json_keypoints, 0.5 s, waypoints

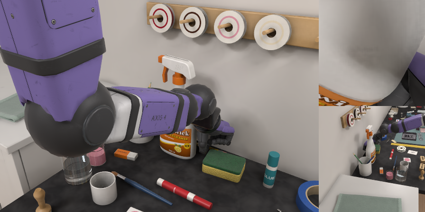R 439 22 11, 1 5 -100, 100 -5 1, 0, tips 18 39 104, 20 54 103, 7 32 74, -8 29 66, -17 31 59. Camera -167 -256 491, 72 52 -46, 58 -81 -1
{"arm": {"points": [437.8, 16.4, 131.2, 429.1, 22.8, 11.3, 449.0, 21.9, 11.5], "thumb": [17.6, 39.0, 103.6], "index": [19.6, 53.6, 102.8], "middle": [6.6, 32.3, 74.1], "ring": [-7.6, 28.9, 66.2], "little": [-17.0, 31.3, 58.8]}}

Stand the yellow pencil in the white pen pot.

{"arm": {"points": [437.0, 1.2, 170.3, 427.8, 6.5, 50.4, 447.8, 5.7, 50.5], "thumb": [18.4, 42.3, 102.0], "index": [20.4, 51.1, 100.9], "middle": [6.5, 32.0, 74.5], "ring": [-7.8, 28.7, 65.4], "little": [-16.3, 30.9, 60.1]}}
